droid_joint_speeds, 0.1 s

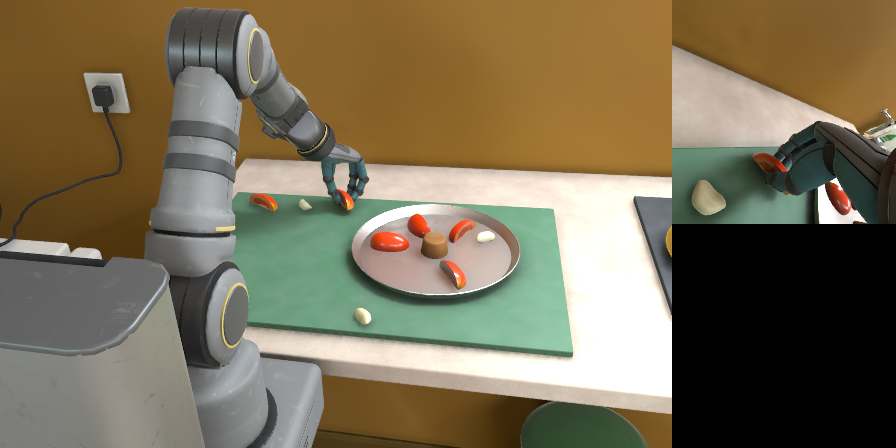R joints 3 28 7 100 -54 39 88, 560 -48 919, 0 -1 -100, 69 -72 0, 14, tips 13 25 105, 18 52 106, 4 52 106. Torso joints 532. Base. Camera -423 -284 1461, 83 22 -51, 22 -97 -5

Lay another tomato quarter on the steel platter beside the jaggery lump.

[-0.01, -0.35, -0.08, 0.20, 0.18, 0.37, 0.25, 0.99, 0.000, 0.000, 0.000, 0.000, 0.000, 0.000, 0.000, 0.000, 0.000, 0.000, 0.000, 0.000, 0.00]
